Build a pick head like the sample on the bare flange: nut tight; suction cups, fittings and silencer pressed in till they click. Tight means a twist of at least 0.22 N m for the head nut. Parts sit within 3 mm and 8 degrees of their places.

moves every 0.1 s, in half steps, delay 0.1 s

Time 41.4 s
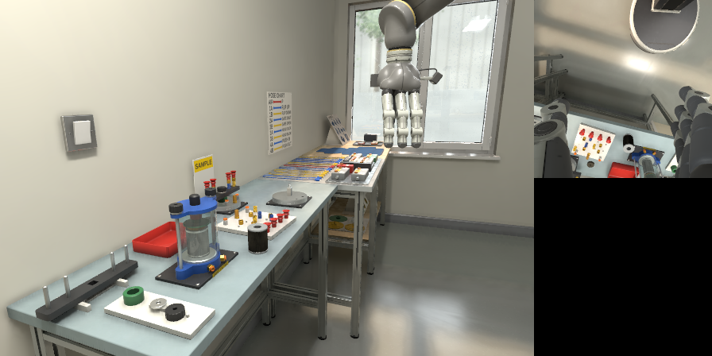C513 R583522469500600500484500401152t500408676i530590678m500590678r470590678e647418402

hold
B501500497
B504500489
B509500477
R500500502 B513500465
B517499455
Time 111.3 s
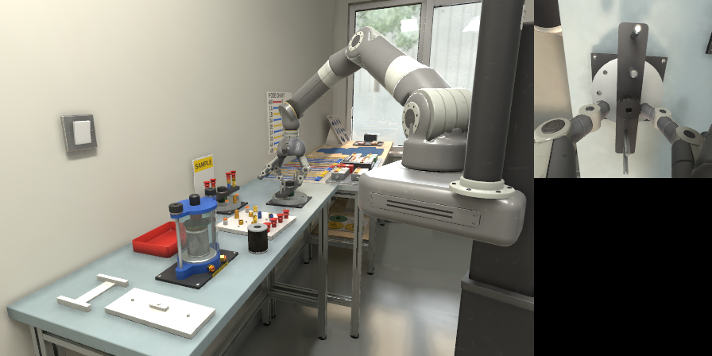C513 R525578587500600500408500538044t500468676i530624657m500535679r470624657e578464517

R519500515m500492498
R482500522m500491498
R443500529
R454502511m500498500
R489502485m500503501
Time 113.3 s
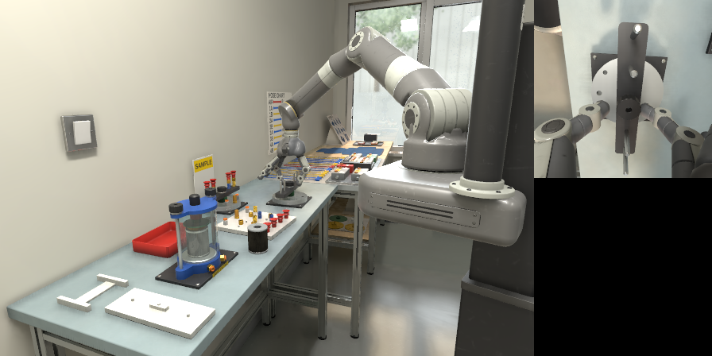C513 R525578587500600500408500538044t500468676i530624657m500535679r470624657e578464517

R519500515m500492498
R482500522
R443500529m500491498
R452502510m500498500
R489502485m500502501
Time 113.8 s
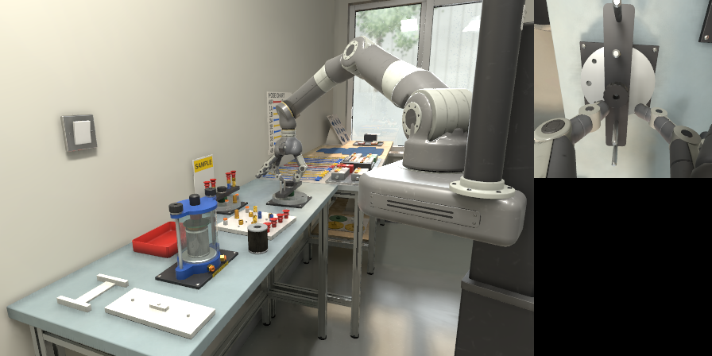C513 R522578593500600500408500539037t500468676i530624657m500528677r470624657e574470520

R500498469m500503501
R492500465t500503499
R483500469m500502500
R478500472t500505499
R472500478t500506499
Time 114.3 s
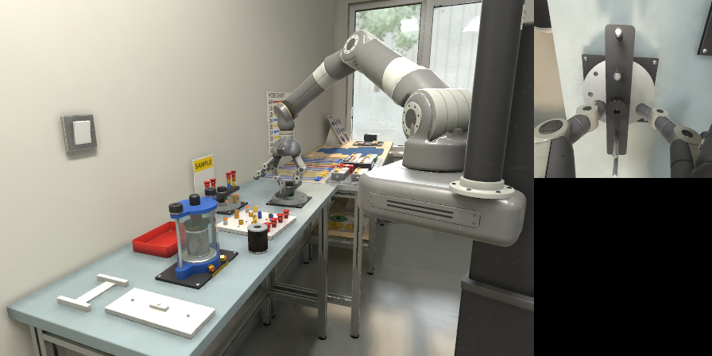C513 R519579587500600500408500538044t500463676i530624657m500530678r470624657e574466518

R477500484t500507499
R518500480t500508498e526480494
R557500478t500509498
R550498492t500503499
R512498511t500499501
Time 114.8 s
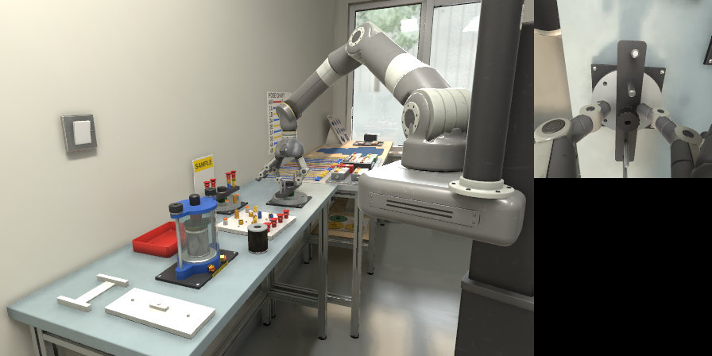C513 R522579582500600500408500538038t500469675i530624657m500531678r470624657e578461516

R497502526t500497501m500496499
R505500530m500496500
R514500524m500496499
R517498521m500494499
R522500518
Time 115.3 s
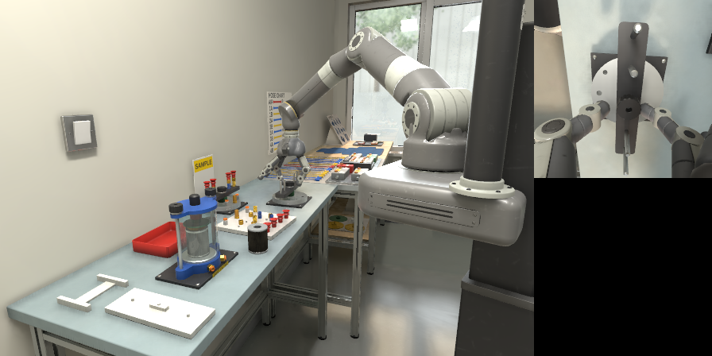C513 R525579587500600500408500538044t500468676i530624657m500535679r470624657e578464518

R526500513m500492498
R517500504m500491498
Rm500490498
Rm500490498
Rm500490498
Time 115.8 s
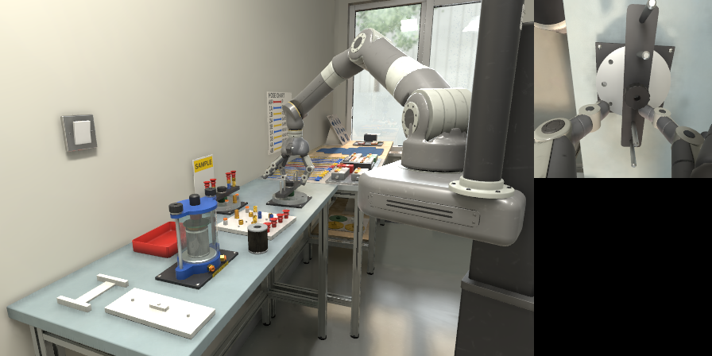C513 R528578590500600500408500539042t500468676i530624657m500534679r470624657e580465518

R496500499m500490498
R464500511
R436500523m500491498
R452502510m500499500
R489502487m500505501
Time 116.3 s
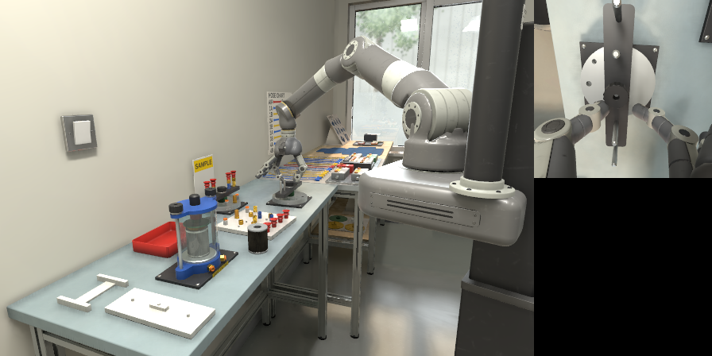C513 R520579594500600500408500538035t500466676i530624657m500524677r470624657e574470520

R500500469m500507501
R492500465
R483500469t500503499
R478500472t500504499
R472498478t500506499
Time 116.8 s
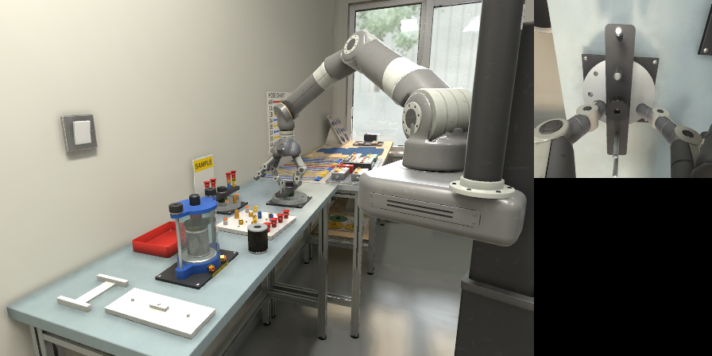C513 R520579587500600500408500539044t500463676i530624657m500530678r470624657e574466518

R475498483t500507499
R518500480t500508498e524480494
R558500476t500509498
R548498492t500503499
R512498511t500499500
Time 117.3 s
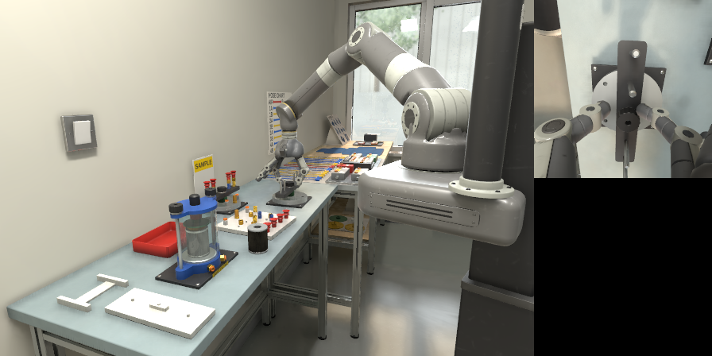C513 R524579581500600500408500538040t500470675i530624657m500533678r470624657e578461516

R497502526t500497501
R505500530m500496500
R514500526m500496500
R517500521m500495499
R523500516m500493499
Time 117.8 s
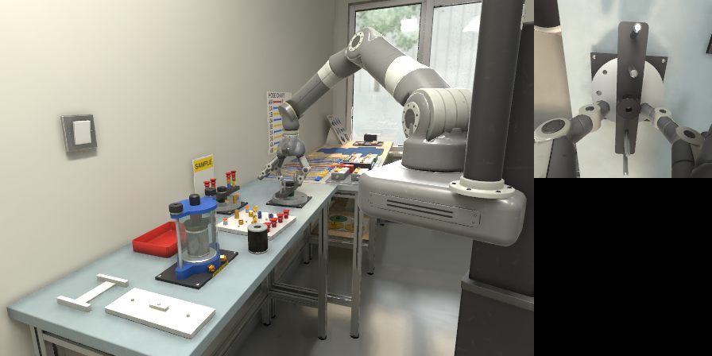C513 R524579587500600500408500538043t500468676i530624657m500535679r470624657e578464518

R519500515
R482500522m500491498
R443502529m500491498
R452502510m500498499
R487502484m500503500
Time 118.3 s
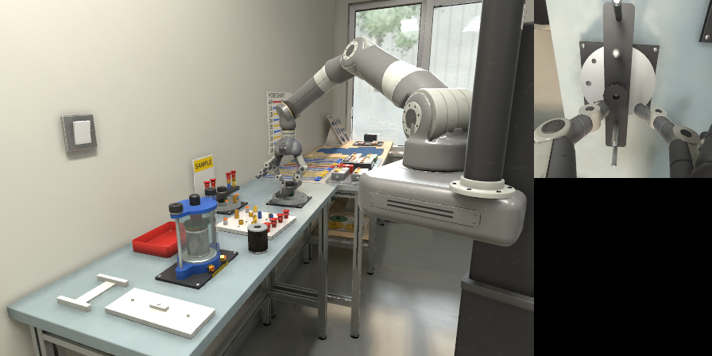C513 R520579594500600500408500538037t500466676i530624657m500527677r470624657e574470520

R500498469m500504501
R494500466
R483500469t500503499
R476500471t500504499
R471498478t500506499
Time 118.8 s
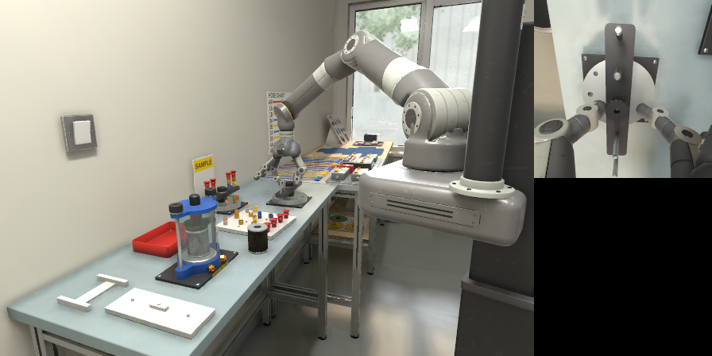C513 R519579587500600500408500539044t500463676i530624657m500530678r470624657e574466518

R477498484t500507499
R520498480t500509499e526480494
R558500476t500509498
R548498490t500503499
R512498511t500499500
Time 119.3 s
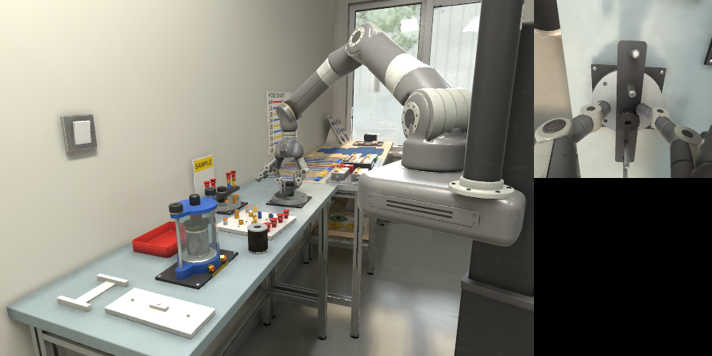C513 R524579581500600500408500538039t500470675i530624657m500532679r470624657e578461516

R497502526t500497501
R505502530m500496499
R514500526m500496499
R517498523t500499500m500495499
R522500518m500494499
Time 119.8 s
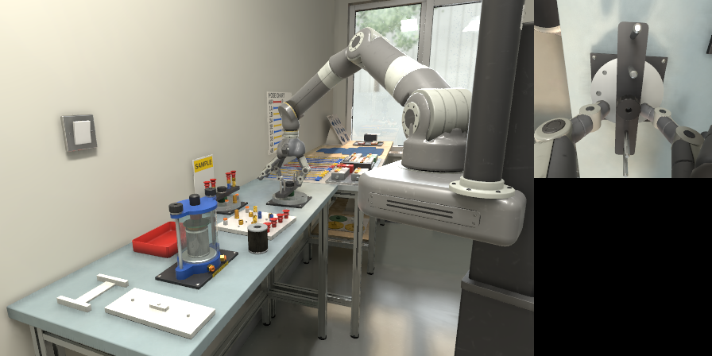C513 R524579587500600500408500538043t500468676i530624657m500534679r470624657e578464518

R521500514m500493498
R482500522m500492498
R441500528m500492498
R450502510m500498500
R489502485m500502501
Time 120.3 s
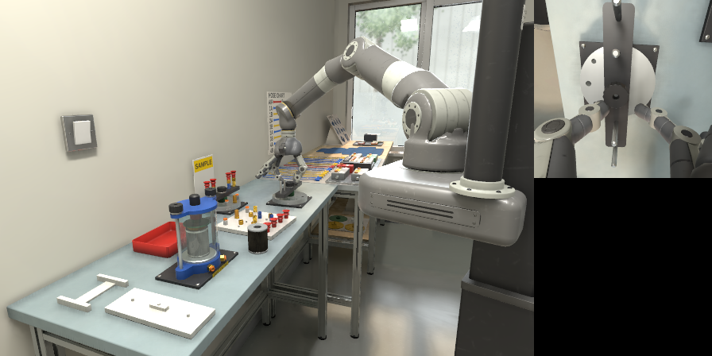C513 R520579594500600500408500538038t500466676i530624657m500527677r470624657e574470520

R502498468m500503501
R492500465
R481500468t500503499m500502500
R478500472t500505499
R472500478
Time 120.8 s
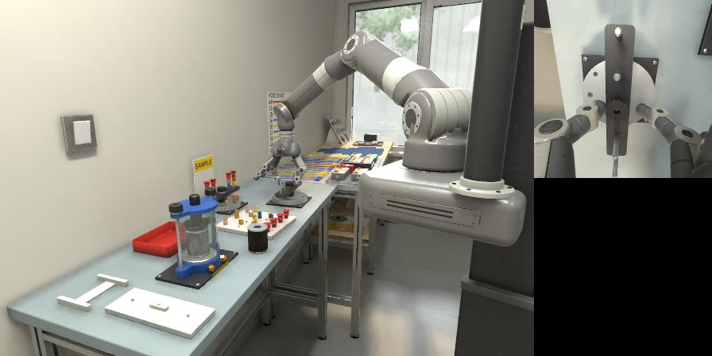C513 R519579587500600500408500539044t500463676i530624657m500530678r470624657e574466518

R476500490t500507499
R507498506t500508498
R538498520500494500500t500509498
R538498520502462500500t500509498e535504509
R516500510500428502500
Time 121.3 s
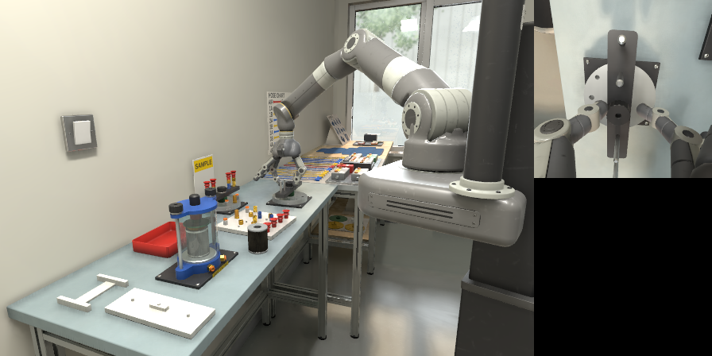C513 R521579587501600500406501534040t500468676i530624657m500531678r470624657e574465517

R500500500500414500500
R498498500500410500500t500502500
R499500498500410500500t500501500
R500500500500418500500t500501500
R500500500500450500500t500500501
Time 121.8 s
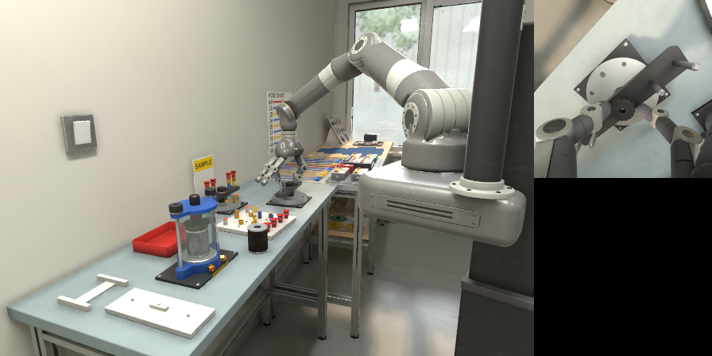C513 R522579587500600500411500454037t500471675i530624657m500531678r470624657e580468520

R498500500500484500500t500499500
Rt500499500
Rt500499500
Rt500504500m500496500
hold
Rt500501500m500496500
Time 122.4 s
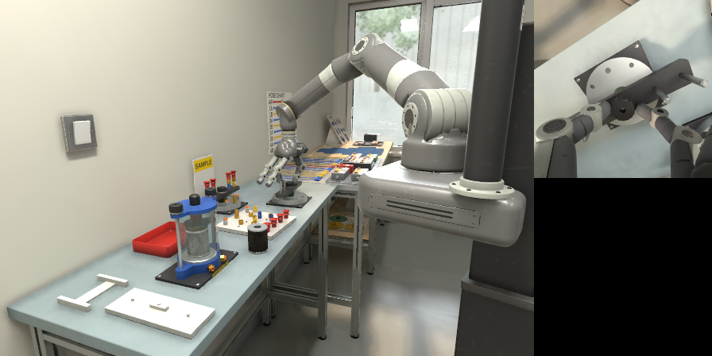C513 R522579587500600500419500442037t500470676i530624657m500530678r470624657e581468520

R500500500500502500500t500498500m500495500
R498500500500504500500t500505499i500499501m500493498
R500500500500506500500t500516495i500495504m500479492r500494505
R500500500500512500500t500526490i500493506m500467485r500493506
R500498500500534500500t500527489i500492506m500463483r500492506
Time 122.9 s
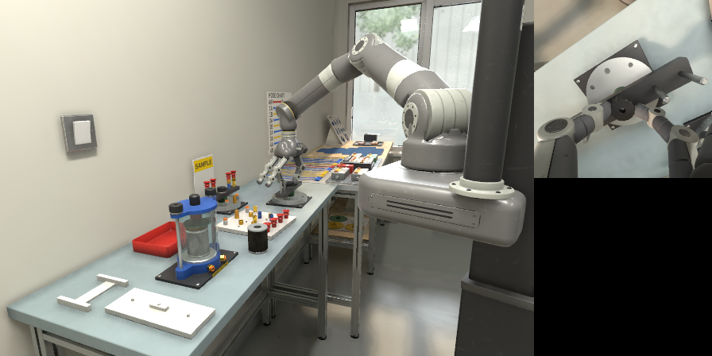C513 R522579587500600500417500444030t500472676i530623658m500525678r470623658e581468520

R500498500500556500500i500492506m500463482r500492506e497494495
R500498500500566500500i500492506r500492506
R500498500500564500500i500492505m500463483r500492505
R498498500500540500500i500492505r500492505
Ri500492505r500492505
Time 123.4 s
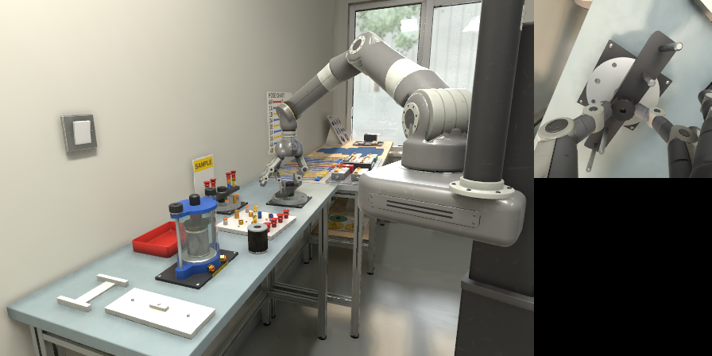C513 R522579587500600500401500489029t500473675i530611667m500525677r470611668e579467519

Ri500492505r500492505
Ri500492504r500492504
R499498498500506500500i500491504r500493504
R499498498500532500500i500493503r500494503
R498498500500560500500
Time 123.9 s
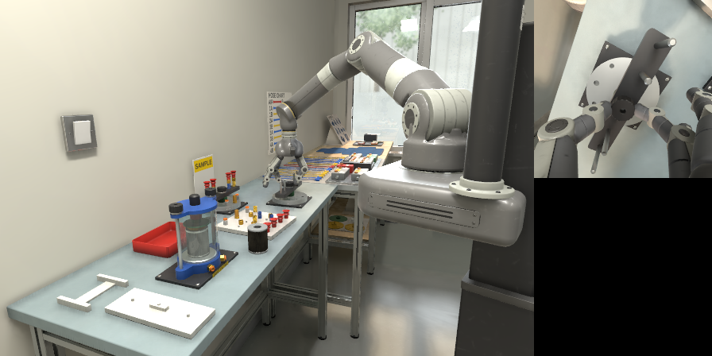C513 R522579587500600500400500497028t500473675i530598674m500525677r470599674e578467519

R498498500500572500500e491494496
R498498500500570500500
R498498500500544500500
R498498500500516500500
hold
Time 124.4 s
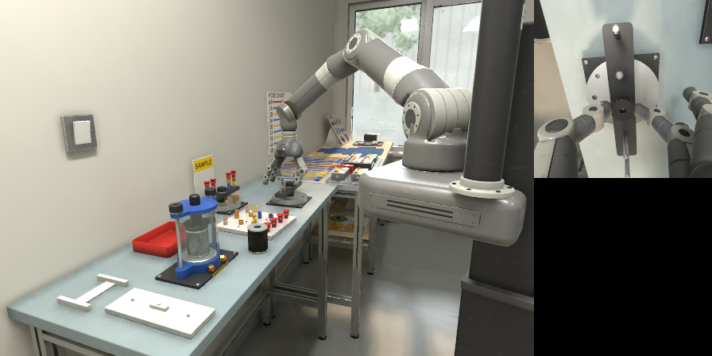C513 R522579587500600500413500549029t500473675i530595676m500525677r470595676e576465518

hold
R498498500500532500500
R498498500500564500500
R498498500500576498500
R498498500500572498500
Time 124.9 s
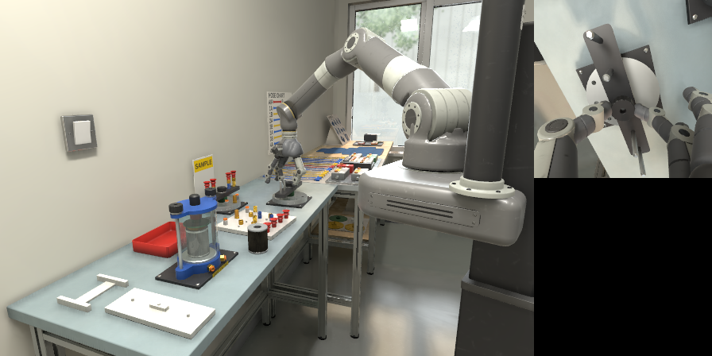C513 R522579587500600500427500569029t500473675i530595676m500525677r470595676e574464517

R498498500500546500500
hold
hold
Rt500520493m500471488
Rt500507498m500490497
Rt500499500m500501500
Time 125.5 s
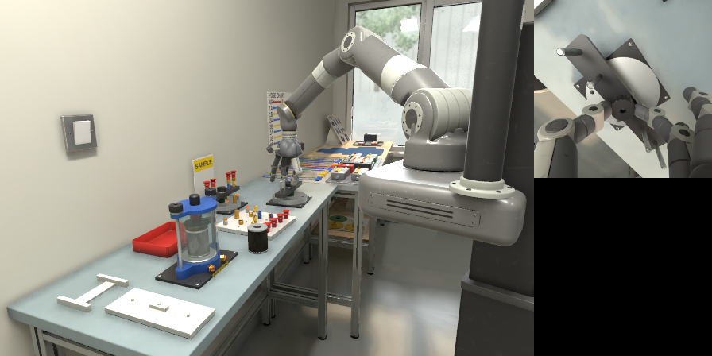C513 R522579587500600500454500589029t500473675i530595676m500525677r470595676e572463516

Rt500498500m500502500
Rt500497500m500503500
Rt500497500m500503500
Rt500492500i500514493m500507500r500514492
Ri500520489r500519489
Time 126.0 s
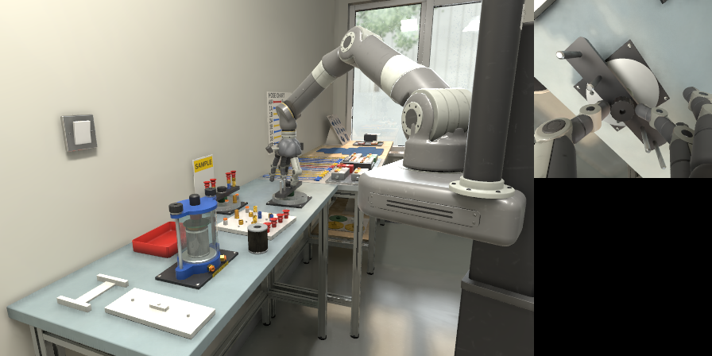C513 R522579587500600500455500589038t500468676i530595676m500529678r470596676e572463516

Rt500495500i500517490m500505500r500523485
Ri500515490r500516488
R500496500i500511492r500511492
R500482500i500509493r500506495
R501466502500496500500
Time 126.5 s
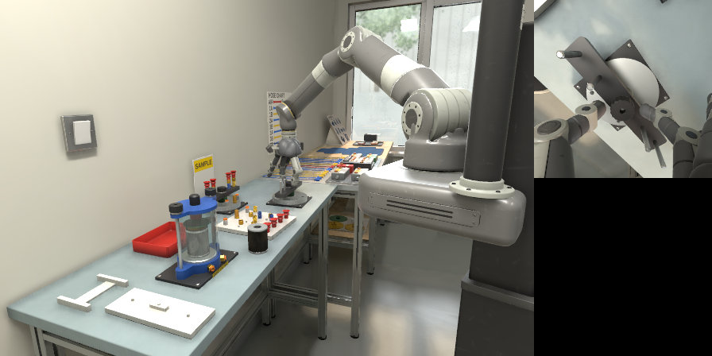C513 R522579587500600500455500589049t500462676i530619661m500535678r470621660e572463516

R509464515500482500500i500503497r500501499
R515476531500466500500e518512511
R522490549500448500500
R528502561500434500500
R524512558500436500500
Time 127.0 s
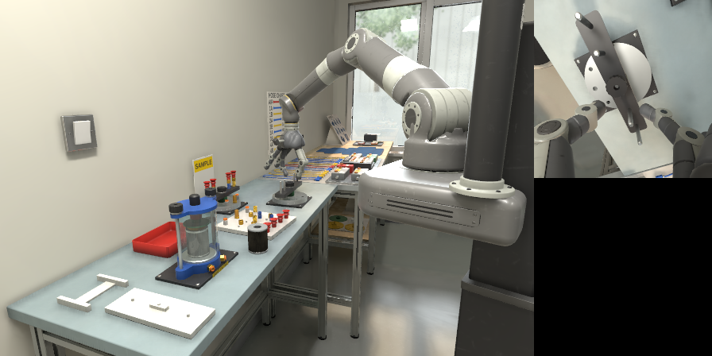C513 R525572594500600500434500575050t500462676i530624657m500535678r470624657e575465517

R521520547500446500500
R516522533500462500500
R509522521502478500500
R502514509502490500500
hold
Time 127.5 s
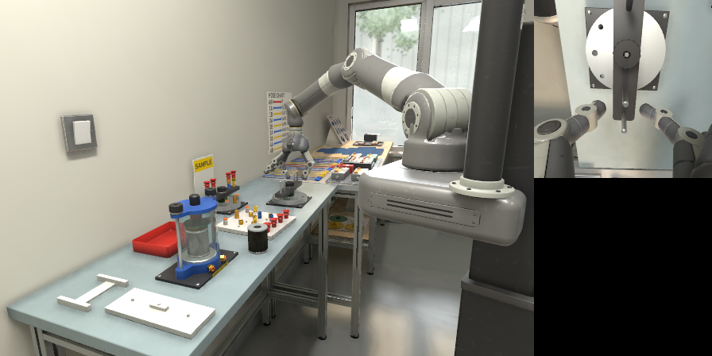C513 R530577605500600499408500539050t500462676i530624657m500535678r470624657e575477523

hold
hold
R500510500
R500520498
R500526498
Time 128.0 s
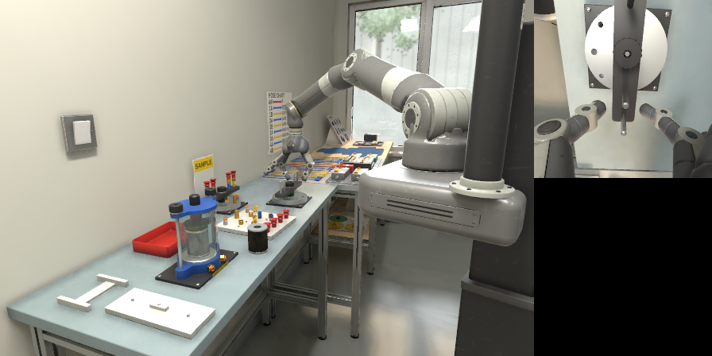C513 R530579605500600500408500538050t500462676i530624657m500535678r470624657e575478523

R502528500
R500524500
R498516501
R495506503
R493502502
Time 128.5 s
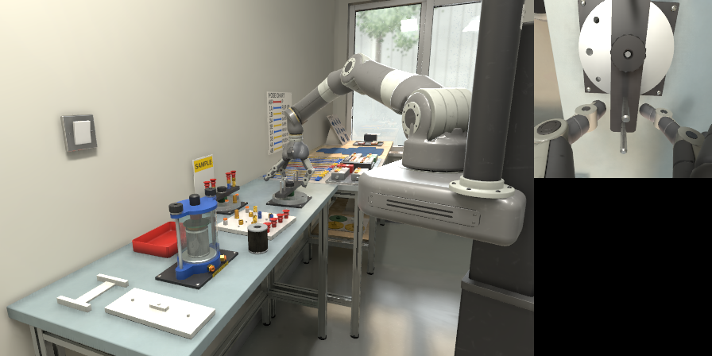C513 R530585605500600500408500538050t500462676i530624657m500535678r470624657e575481524

R486500505
R484500506
R488500505
R496500501
R507500496t500503500
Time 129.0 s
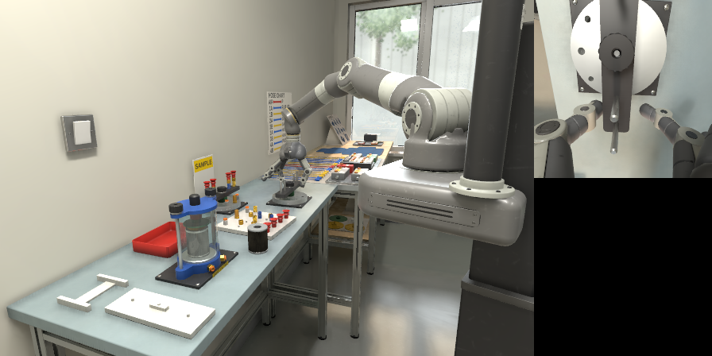C513 R527585607500600500408500539052t500460676i530624657m500535678r470624657e572484525

R517500492
R516500494
R507498498
R500500500
hold
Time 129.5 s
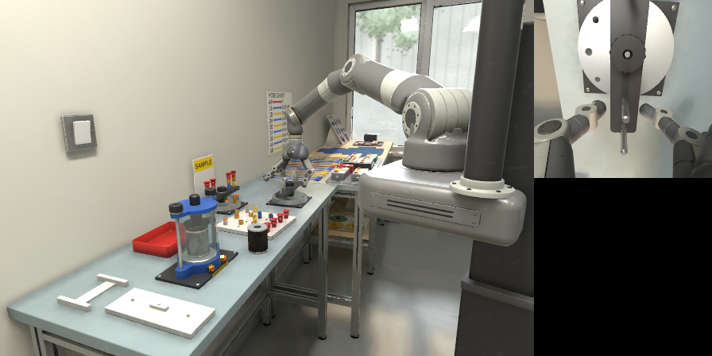C513 R530585605500600500408500538050t500462676i530624657m500535678r470624657e575481524

R500496500t500505500m500497501
R500478500t500512500m500489501
R500458498t500512500m500488500
R496438491500496500500t500504499m500495499
R488426481500488500500t500512496i500496504m500483494r500496504e506454483
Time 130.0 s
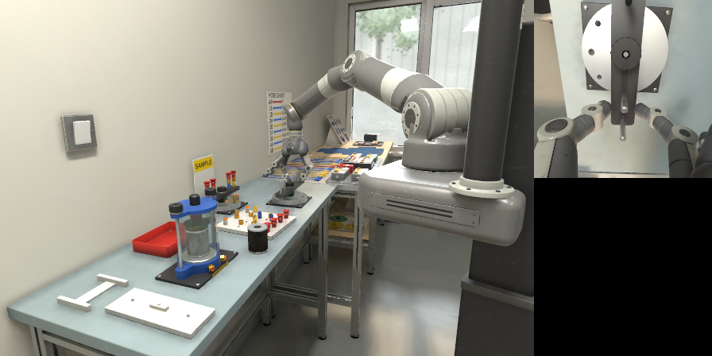C513 R529580605500600500408500538033t500471676i530624657m500527679r470624657e575478524

R468428455500472500500t500504499i500500501m500494499r500500501e508442477
R452442430500456500500t500511497i500495504m500484495r500495504
R438458410500442500500t500498502i500501499m500505503r500502498
R431476400498436500500i500503497
R429490397498434500500i500505496r500505496
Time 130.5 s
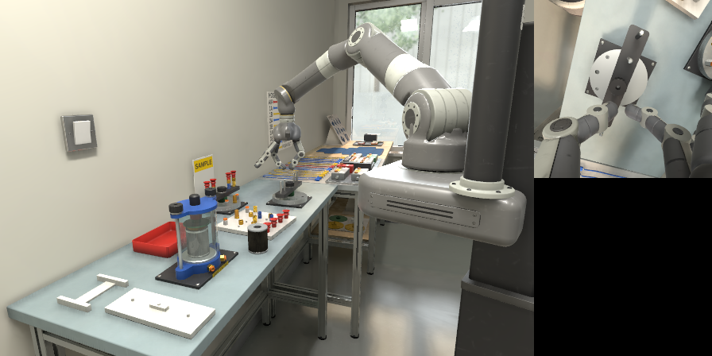C513 R520564591499600501400499507010t500480674i530619662m500513675r470619662e577462516

R429502397498434501500i500505496r500505496e495472480
R429512397498434501500r500503497e491482485
R431522398498436501500e484490490
R432534402498438501500r500502498e479500495
R437546409500442502500e473512501
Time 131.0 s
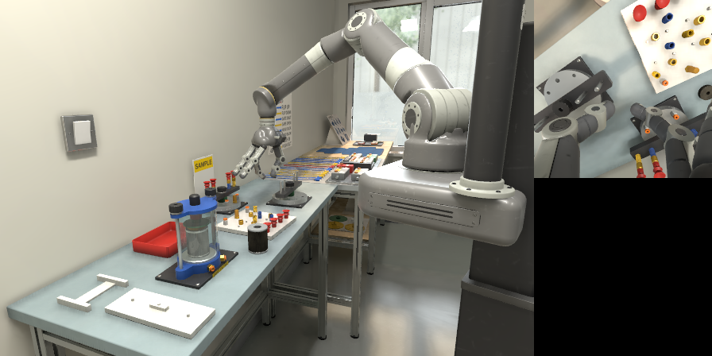C513 R499566560499600499419498441022t500476676i530623658m500521678r470622659e574454510

R451554427500454502500
R466558448498466501500
R481550470498482500500
R493534488500494500500r500503497
R499516498
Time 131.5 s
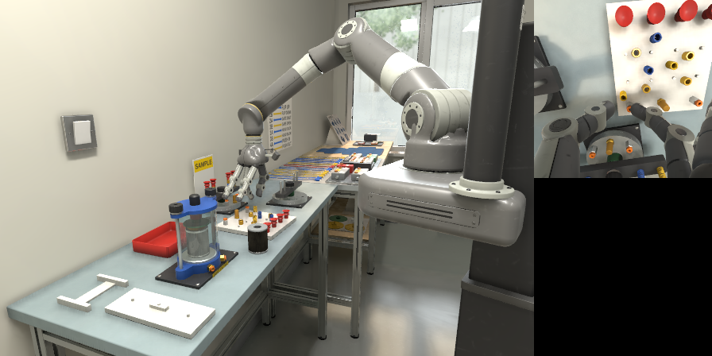C513 R488580545499600498443498418022t500476676i530623658m500521678r470623659e567459512

R500504500500500502500
hold
hold
R502512500
R502524500
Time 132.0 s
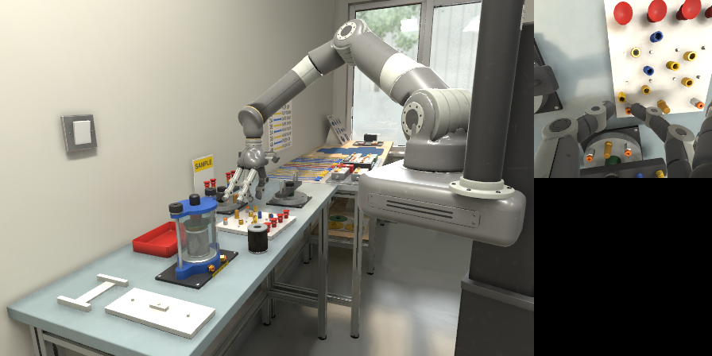C513 R488581544498600498443497418022t500476676i530623658m500521678r470622659e566460512

R500532500
R498532500
R498526500
R500518500
hold
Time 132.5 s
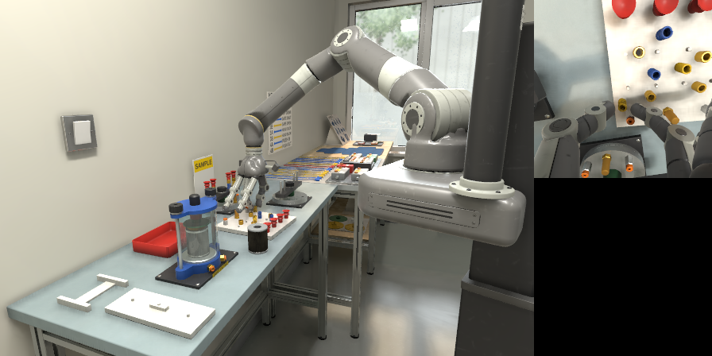C513 R488589545498600498443497418022t500476676i530623658m500521678r470622659e564464514

R500502500
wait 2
Rt500504500m500496500r500502498
Rt500505500m500495500
Rt500505500m500495500
Rt500505500m500495500r500503497
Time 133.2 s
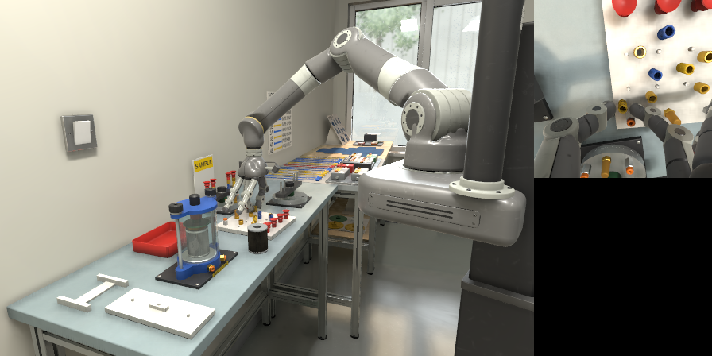C513 R488590545498600498443497418017t500478676i530623658m500519678r470621660e564465514

Rt500505500m500495500
Rt500501499m500498499
Rt500502499i500499500m500495498r500502499
Ri500497502r500499500
R500498498t500504499i500496503m500494498r500498502
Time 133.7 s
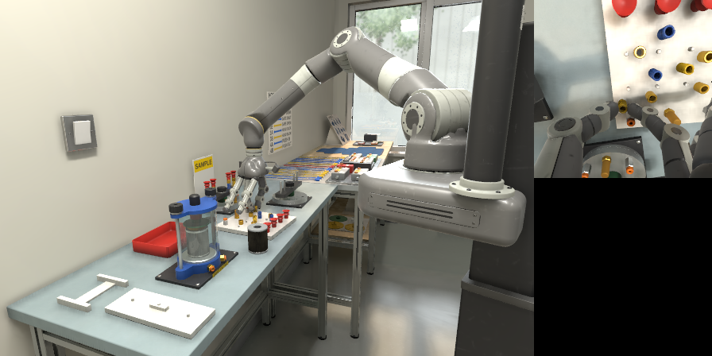C513 R488590545498600498443497418012t500482676i530623659m500516679r470621661e564465514

R500486498i500499501r500494505
R503468503r500492506
R514448512500508500500i500502498r500496503
R528434522500518500500r500498501
R546426537500528500500r500498501e543460486
